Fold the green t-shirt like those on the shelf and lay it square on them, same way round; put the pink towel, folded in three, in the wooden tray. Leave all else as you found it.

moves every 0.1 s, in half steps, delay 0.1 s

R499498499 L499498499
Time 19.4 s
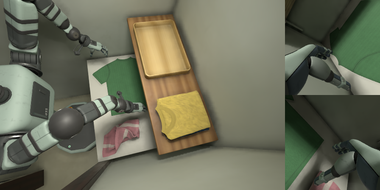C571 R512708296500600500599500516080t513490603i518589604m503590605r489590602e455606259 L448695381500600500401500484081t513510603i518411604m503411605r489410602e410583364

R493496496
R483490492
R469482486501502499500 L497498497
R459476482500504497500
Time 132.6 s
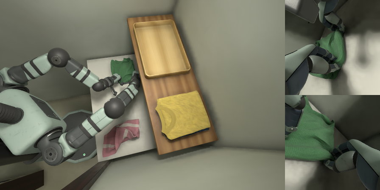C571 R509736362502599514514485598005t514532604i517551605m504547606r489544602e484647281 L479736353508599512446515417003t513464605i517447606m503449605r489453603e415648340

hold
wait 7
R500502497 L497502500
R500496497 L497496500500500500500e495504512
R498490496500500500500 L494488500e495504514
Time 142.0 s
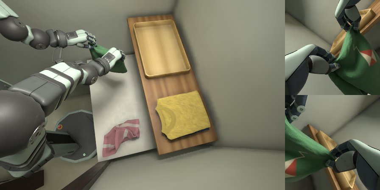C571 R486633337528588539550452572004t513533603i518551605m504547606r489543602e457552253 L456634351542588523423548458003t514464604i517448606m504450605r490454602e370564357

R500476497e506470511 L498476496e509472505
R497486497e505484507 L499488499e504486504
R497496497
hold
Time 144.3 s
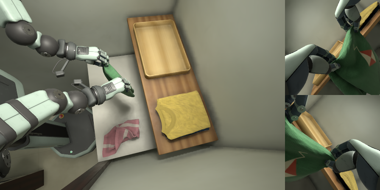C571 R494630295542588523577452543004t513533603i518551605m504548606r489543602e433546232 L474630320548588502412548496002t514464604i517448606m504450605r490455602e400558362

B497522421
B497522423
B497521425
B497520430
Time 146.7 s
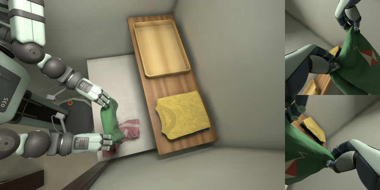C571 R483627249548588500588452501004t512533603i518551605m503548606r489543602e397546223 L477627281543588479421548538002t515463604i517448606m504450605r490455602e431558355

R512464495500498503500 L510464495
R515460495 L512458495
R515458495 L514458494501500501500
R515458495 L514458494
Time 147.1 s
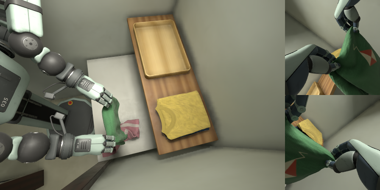C571 R487619248547589501589453502004t512533603i518551605m503548606r489543602e393545220 L480619279542589480420547539002t515463604i517448606m504450605r490455602e428556358

R515458495 L514458494
R515458495500500503500 L515458495500502500500
R515458495 L515458495500502503500
R517458496 L515458495
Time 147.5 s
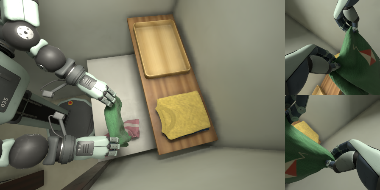C571 R490611247545589501589455502004t512532603i518550605m503548606r489543602e391544220 L483611278541589480420546540002t515463604i517448606m504450605r490455602e427555359

R515456495500498500500t503518493 L514458494
R515458495 L514458494501502501500
R512464495501500501500 L511464494
R511468497i499489496 L510470495e503502497
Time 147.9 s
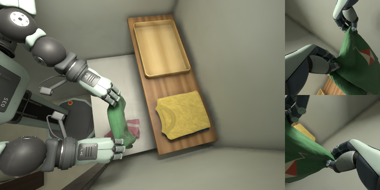C571 R494602245545589501589455503004t512533603i518550605m503548606r489543602e389544219 L487602277539590480420544541002t515463604i517448606m504450605r490455602e425554359

R507474498500500500500m501490495r500499500 L507476498e505502497
R504482498 L504482501
L500490500
Rt503518492
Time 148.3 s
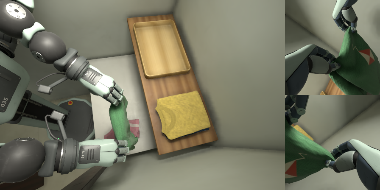C571 R496598245544590502590456503004t512532604i517550605m504548606r489542602e389543219 L489598276539590480420544541002t515463604i517448606m504450605r490455602e425554359

R497498500500500500500
hold
hold
hold
hold
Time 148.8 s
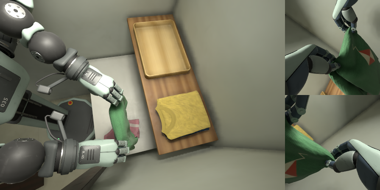C571 R496598245544590502590456503004t512533604i517550605m504548606r489542602e389543219 L489598276539590480420544541002t515463604i517448606m504450605r490455602e425554359

hold
hold
R496498499
hold
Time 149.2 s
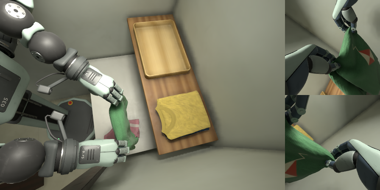C571 R496598245544590502590456503004t512533604i517550605m504548606r489542602e389543219 L489598276539590480420544541002t515463604i517448606m504450605r490455602e425554359

hold
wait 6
B504502500
B514505500
B527510500
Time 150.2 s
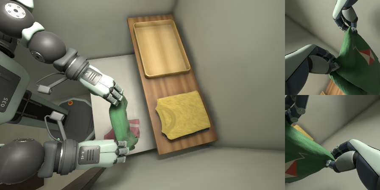C571 R496598245544590502590456503004t512533604i517550605m504548606r489542602e389543219 L489598276539590480420544541002t515463604i517448606m504450605r490455602e425554359

B536514500
B542516500
R510504507 B542516500
B538515500
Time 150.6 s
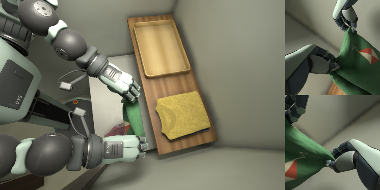C571 R511598248544590502590456503004t512533604i517550605m504548606r489542602e405544223 L504598279539590480420544541002t515463604i517448606m504450605r490455602e441554362

B529512500
B518507500
hold
hold
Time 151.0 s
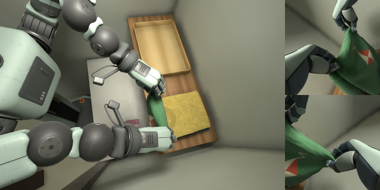C571 R527598252544590502590456503004t512533604i517550605m504548606r489542602e417543226 L520598284539590480420544541002t515463604i517448606m504450605r490455602e454553366

hold
hold
hold
hold
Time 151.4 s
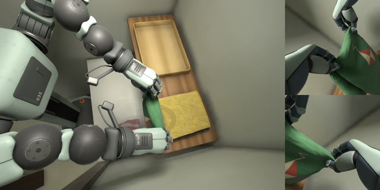C571 R523597251544590502590455503004t512533604i517550605m504548606r489542602e418543226 L516597283540590480420545541002t515463604i517448606m504450605r490455602e454554366

hold
hold
hold
hold
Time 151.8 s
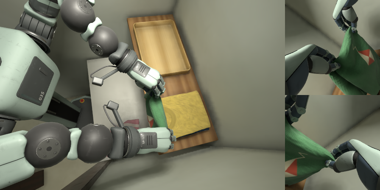C571 R525598252544590502590456503004t512533604i517550605m504548606r489542602e418543226 L518598283539590480420544541002t515463604i517448606m504450605r490455602e454554366

hold
hold
R506500503 L506502503
R506500503 L506500503
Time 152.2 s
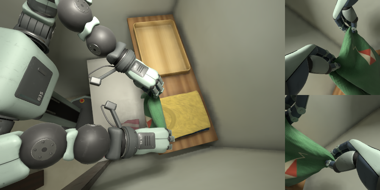C571 R525598252544590502590456503004t512533604i517550605m504548606r489542602e418543226 L518598283539590480420544541002t515463604i517448606m504450605r490455602e454554366

R510498504 L509498502
R513498504 L513498504
R517500505500500497500 L519500506499500499500
R522502506 L523502507
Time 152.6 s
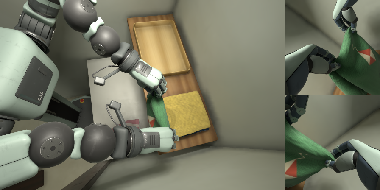C571 R528598252544590502590456503004t512533604i517550605m504548606r489542602e422544227 L521598284539590480420544541002t515463604i517448606m504450605r490455602e456555366

R525502509 L524502506500500497500
R523500507 L523502507
R522500506 L522502506
R522502506500500497500 L522502506
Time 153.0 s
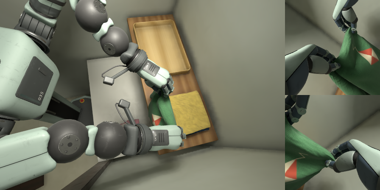C571 R534599253545589502589455503004t512533604i517550605m504548606r489542602e425545229 L527599285540589480421545541002t515463604i517448606m504450605r490455602e457556366

R522504506 L519504506
R522506506 L520506507499500499500
R520508507 L519508506
R520510507 L520510507
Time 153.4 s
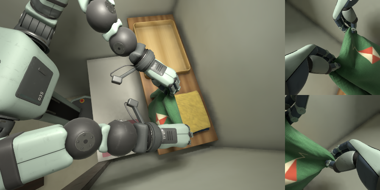C571 R540600255546589502589454503004t512533604i517550605m504548606r489542602e431548231 L532600286541589479421546540002t515463604i517448606m504450605r490455602e460559367

R520510507500500497500 L519512506
R517512508 L517512508500500497500
R519512506 L517510508
R519512506 L517512508
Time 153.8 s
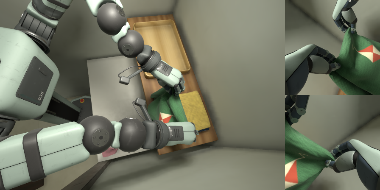C571 R544603256547589501588453503004t512533604i517550605m504548606r489542602e435549233 L537603287541589479421546540002t515463604i517448606m504450605r490455602e461560367

R519512506 L517512508
R519512506 L517512505
R519514506 L517514505
R519514506 L516514506
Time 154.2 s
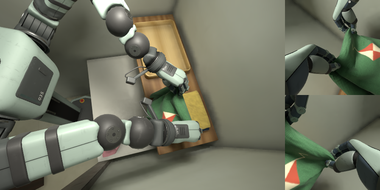C571 R549606258546589501589454503004t512533604i517550605m504548606r489542602e440552235 L541606289542588479421547540002t515463604i517448606m504450605r490455602e464563367

R516514506 L517512508
R516512506 L517514508
R517514508 L516516506
R516516506 L516514506
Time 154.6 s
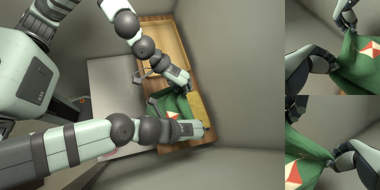C571 R553609259547589501588453503004t512533604i517550605m504548606r489542602e444555237 L546609290542588479421547540002t515463604i517448606m504450605r490455602e466565367

R516516506 L516516506
R516516506 L514516505
R516516506 L514516505
R514516505 L514516505
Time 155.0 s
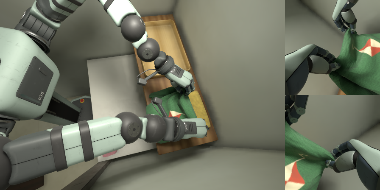C571 R558613261546589501588454503004t512533603i517550605m504548606r489542602e449560239 L550613291542588479421547540002t515463604i517448606m504450605r490455602e468568367

R513514504 L512514505e516522501
R510512504 L509512502e513520501
R506508503 L506510503e508512497
R501504501 L501506501
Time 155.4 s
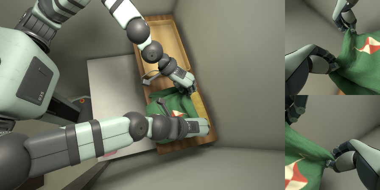C571 R562617262546589501589454503004t512533603i517550605m504548606r489542602e452563240 L554617292542588479421547540002t515463604i517448606m504450605r490455602e470571367

R500500500 L500502500
hold
L496498499
hold
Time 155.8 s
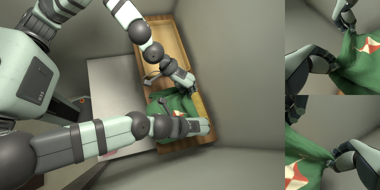C571 R562617262547589501588453503004t512533603i517550605m504548606r489542602e453563240 L554617293542588479421547540002t515463604i517448606m504450605r490455602e471572367

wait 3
R499500499 L499500501
R500502500 L501502501
R501504501 L503504500
R504506501 L503506500
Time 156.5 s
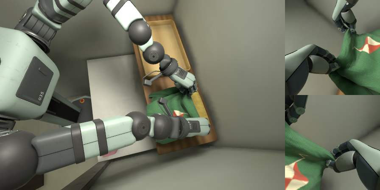C571 R563618262547588501588453503004t512533603i517550605m504548606r489542602e453564241 L555618293542588479421547540002t515463604i517448606m504450605r490455602e471572367

R504508501 L504506501
R504506501 L506506503
R504504504 L504506504
R504506504 L503506503500500503500
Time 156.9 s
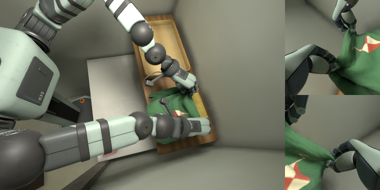C571 R565620262547589501588453503004t512533603i517550605m504548606r489542602e455566241 L556620293542588479421547540002t515463604i517448606m504450605r490455602e472573367

R504506501 L503506503
R504506501 L504506501
R504506501 L506506503
R506506503501500501500 L506504503
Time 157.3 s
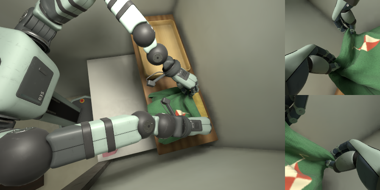C571 R566621263546589501588454503004t512533603i517550605m504548606r489542602e456568242 L558621294541589479421546540002t515463604i517448606m504450605r490455602e473574366

R506504503 L504504501
R504504501 L504506501
R504506501 L504506501
R504506501 L504506501501500501500
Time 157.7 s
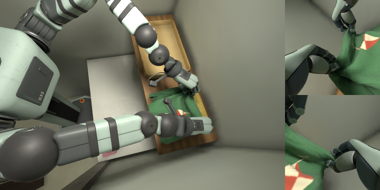C571 R568623263546589502589454503004t512533603i517550605m504548606r489542602e458570243 L560623294541589479421546540002t515463604i517448606m504450605r490455602e473576366

R506506503 L504506501
R506504503500500500500 L506504503
R504506501 L506504503
R504506501 L504506501
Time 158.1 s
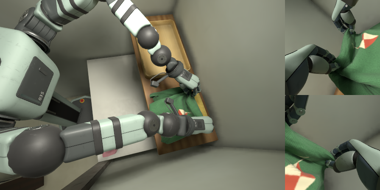C571 R570625264545589502589454503004t512533603i517550605m504548606r489542602e459573244 L562624295540589479420545541002t515463604i517448606m504450605r490455602e474577365

R504506501500500500500 L504506501
R504504501 L506506503
R504506501 L506506503
R506506503499500501500 L504506501500500503500
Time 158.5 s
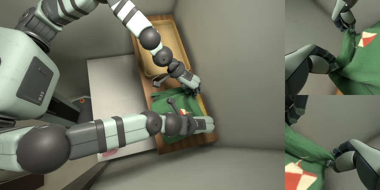C571 R572626264545589502589455503004t512533603i517550605m504548606r489542602e461574245 L563626295540589480420545541002t515463604i517448606m504450605r490455602e475578365

R506504503 L504504501
R504506501 L506504503
R504506501 L506506503
R506504500501500501500 L504504501
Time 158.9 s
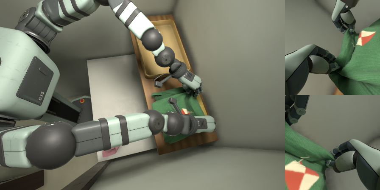C571 R574628265544590501589456503004t512533604i517550605m504548606r489542602e462577246 L565627296539590480420544540002t515463604i517448606m504450605r490455602e475579364

R506506500 L504504501
R506506503 L506506503501500501500
R506504503 L506506503
R504504501499500501500 L506504503501500501500
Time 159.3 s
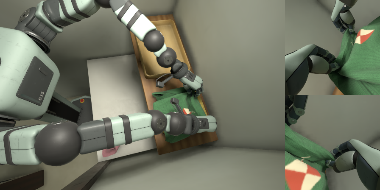C571 R576629266544590502590456503004t512533603i517550605m504548606r489542602e464581247 L567629296538590480420543541002t515463604i517448606m504450605r490455602e476580363

R504504501 L504504501
R504506501501500501500 L506506503
R504506501501500501500 L506506503501500501500
R506506503 L507504501
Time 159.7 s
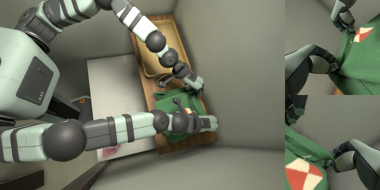C571 R578630266542590502590457503004t512533603i517550605m504548606r489542602e465584248 L569630297538591480419542541002t515463604i517448606m504450605r490455602e477581362

R504506501 L506504503501500501500
R503504500499500501500 L504504501
R501502501 L504504501
hold
